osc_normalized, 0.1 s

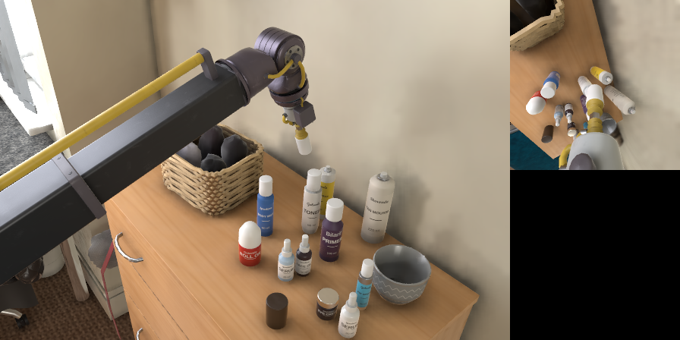R 710 -664 219, 23 -24 -94, 61 -73 33, 0. Camera -77 -673 667, 82 10 -56, 13 -99 0

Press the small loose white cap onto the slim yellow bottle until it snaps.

[0.044, -0.077, -0.019, 0.083, 0.077, 0.000, 1.00]
